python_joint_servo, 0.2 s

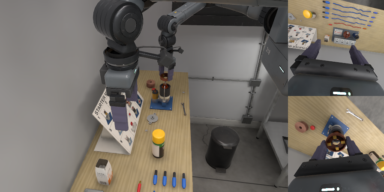R joints 96 51 -113 102 -72 0 94, 469 -308 194, 0 -1 -100, -72 70 0, 62. L joints 141 36 -135 90 -80 39 131, 518 322 479, 0 0 -100, 0 100 0, 94. Torso joints 763. Base. Camera 407 676 797, 15 -78 -60, -99 -17 -3
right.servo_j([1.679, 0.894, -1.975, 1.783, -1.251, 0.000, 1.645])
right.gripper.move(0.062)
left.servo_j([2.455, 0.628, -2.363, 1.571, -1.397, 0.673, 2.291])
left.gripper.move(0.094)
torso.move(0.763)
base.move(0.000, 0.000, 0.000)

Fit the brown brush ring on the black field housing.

right.servo_j([1.623, 0.877, -1.981, 1.753, -1.199, -0.034, 1.627])
right.gripper.move(0.052)
